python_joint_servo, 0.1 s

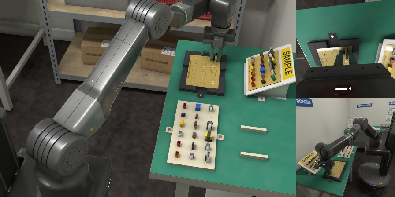R joints -61 70 28 0 82 -27, 470 617 18, 0 0 -100, 100 -4 0, 16. Torso joints 381. Base. Camera 374 -618 960, -9 72 -69, 99 14 1
arm.servo_j([-1.071, 1.224, 0.494, 0.002, 1.424, -0.465])
arm.gripper.move(0.016)
torso.move(0.381)
base.move(0.000, 0.000, 0.000)

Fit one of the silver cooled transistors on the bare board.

arm.servo_j([-1.071, 1.210, 0.486, 0.002, 1.445, -0.464])
arm.gripper.move(0.026)
